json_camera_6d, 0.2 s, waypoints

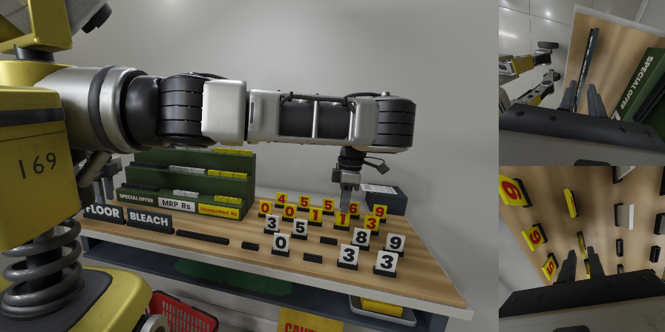R 284 122 720, -2 96 28, -27 26 -93, 22. L -438 97 732, -2 96 28, 28 -26 92, 22. Base. Camera 399, 2 -96 -28
{"right": {"position": [0.284, 0.122, 0.720], "rotation": [0.961, 0.095, -0.258, -0.274, 0.261, -0.926], "gripper": 0.022}, "left": {"position": [-0.438, 0.097, 0.732], "rotation": [-0.960, -0.100, 0.262, 0.279, -0.261, 0.924], "gripper": 0.022}, "base": [0.000, 0.000, 0.000]}

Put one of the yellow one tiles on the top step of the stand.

{"right": {"position": [0.283, 0.138, 0.724], "rotation": [0.961, 0.095, -0.258, -0.274, 0.260, -0.926], "gripper": 0.022}, "left": {"position": [-0.438, 0.097, 0.732], "rotation": [-0.960, -0.100, 0.262, 0.279, -0.261, 0.924], "gripper": 0.022}, "base": [0.000, 0.000, 0.000]}
